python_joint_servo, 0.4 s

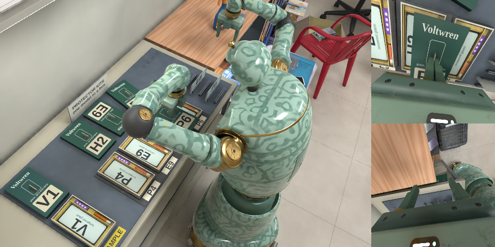R joints 151 81 -104 118 -128 144 -109, 421 -397 973, 0 0 -100, -100 -2 0, 75. L joints 142 32 -105 127 142 -93 117, 410 104 906, 1 1 -100, 2 -100 -1, 1. Torso joints 146. Base. Camera 37 846 1898, 24 -58 -78, -86 -50 11
right.servo_j([2.634, 1.408, -1.810, 2.054, -2.236, 2.521, -1.898])
right.gripper.move(0.075)
left.servo_j([2.481, 0.561, -1.830, 2.220, 2.482, -1.621, 2.046])
left.gripper.move(0.001)
torso.move(0.146)
base.move(0.000, 0.000, 0.000)

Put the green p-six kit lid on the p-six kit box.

right.servo_j([2.634, 1.408, -1.809, 2.054, -2.235, 2.521, -1.897])
left.servo_j([2.474, 0.402, -1.802, 2.227, 2.448, -1.520, 2.157])
left.gripper.move(0.000)
